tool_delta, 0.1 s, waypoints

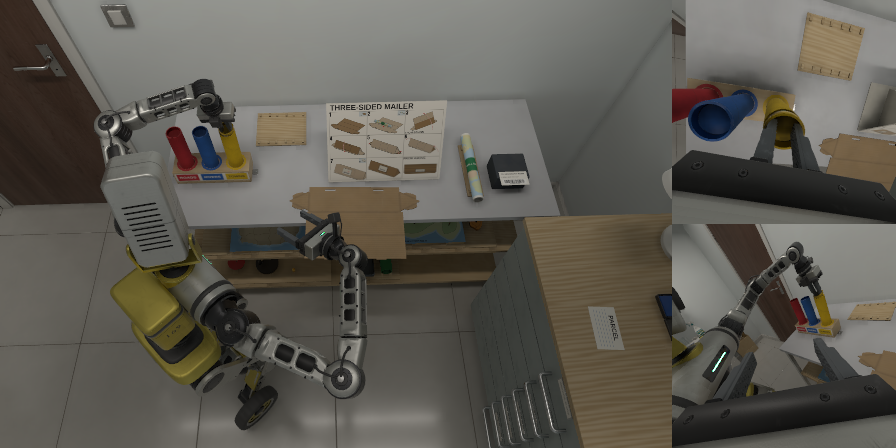R -120 1135 643, -77 21 61, 64 24 73, 80. L -376 1252 1080, 9 98 18, 100 -8 -4, 21. Base. Camera 1508, 0 87 49, 100 0 0

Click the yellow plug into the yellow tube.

R500500501500500500500 L494497501500500500503 B500500500
